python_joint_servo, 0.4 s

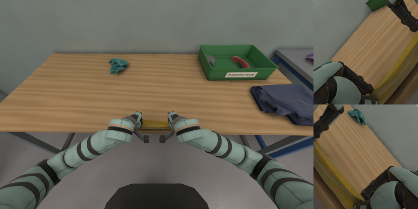R joints 36 30 -48 128 44 -116 97, 423 -65 47, 11 2 -99, 98 13 12, 1, tips 13 30 106, 15 43 105, 3 42 107. L joints 33 31 -45 129 43 -114 92, 423 81 45, 11 -3 -99, -98 13 -11, 0, tips 14 -29 106, 20 -42 105, 2 -43 106. Torso joints 225. Base. Head 0 43. Camera 151 0 542, 62 0 -78, 0 -100 0
right.servo_j([0.631, 0.521, -0.840, 2.236, 0.761, -2.022, 1.688])
right.gripper.move(0.001)
right.move_thumb(0.013, 0.030, 0.106)
right.move_index(0.015, 0.043, 0.105)
right.move_middle(0.003, 0.042, 0.107)
left.servo_j([0.572, 0.534, -0.778, 2.257, 0.747, -1.989, 1.611])
left.gripper.move(0.000)
left.move_thumb(0.014, -0.029, 0.106)
left.move_index(0.020, -0.042, 0.105)
left.move_middle(0.002, -0.043, 0.106)
torso.move(0.225)
base.move(0.000, 0.000, 0.000)
head.move(-0.001, 0.752)

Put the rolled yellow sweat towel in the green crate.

right.servo_j([0.729, 0.454, -0.697, 2.068, 1.175, -2.207, 1.699])
right.gripper.move(0.000)
right.move_thumb(0.014, 0.050, 0.098)
right.move_index(0.016, 0.032, 0.101)
right.move_middle(0.004, 0.034, 0.103)
left.servo_j([0.675, 0.454, -0.634, 2.088, 1.163, -2.213, 1.636])
left.move_thumb(0.015, -0.052, 0.097)
left.move_index(0.016, -0.029, 0.100)
left.move_middle(0.004, -0.034, 0.102)
